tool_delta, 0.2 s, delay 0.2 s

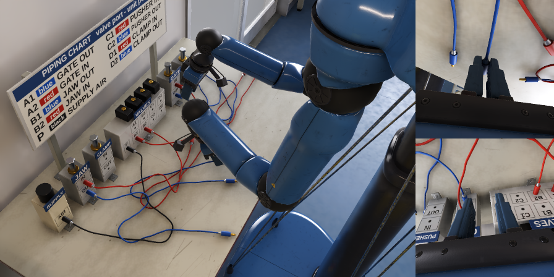R -24 887 967, -25 96 13, -46 0 -89, 34. L 75 984 770, 34 94 4, -11 0 99, 12. Base. Camera 1030, 3 76 65, 100 -4 0

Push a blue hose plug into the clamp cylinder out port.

R500500500 L533495438482500449495 B500500500
